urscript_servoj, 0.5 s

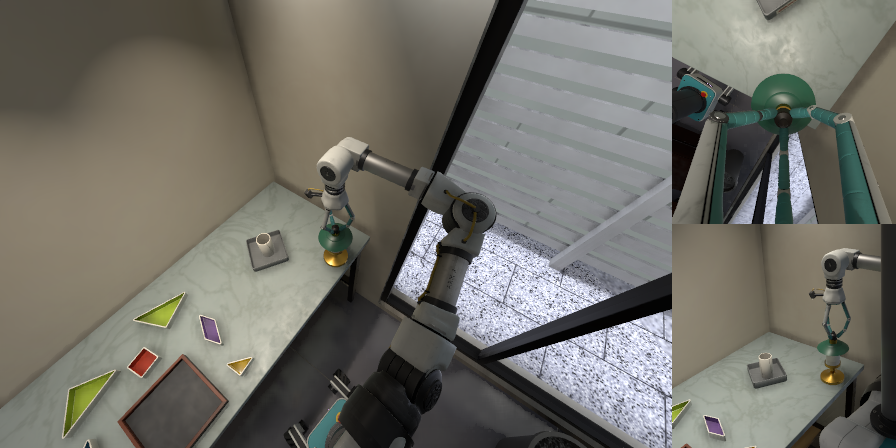R joints -23 113 35 90 -71 93 -83, 500 -440 215, 0 0 -100, 12 -99 0, 22, tips 0 -18 198, 14 8 198, -16 9 199. Torso joints 261. Base. Camera 130 -65 975, 41 -42 -81, -72 -70 0
servoj([-0.4004, 1.9693, 0.6165, 1.5791, -1.2336, 1.6269, -1.4572])
rq_move(223)
set_thumb([0.000, -0.018, 0.198])
set_index([0.014, 0.008, 0.198])
set_middle([-0.016, 0.009, 0.199])
set_torso([0.261])
set_base([0.000, 0.000, 0.0000])

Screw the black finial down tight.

servoj([-0.3409, 2.0082, 0.5149, 1.5818, -1.1909, 1.5829, -0.1815])
rq_move(245)
set_thumb([0.000, -0.005, 0.194])
set_index([-0.002, -0.003, 0.191])
set_middle([0.002, -0.004, 0.192])
set_torso([0.262])
set_base([0.000, 0.000, -0.0001])
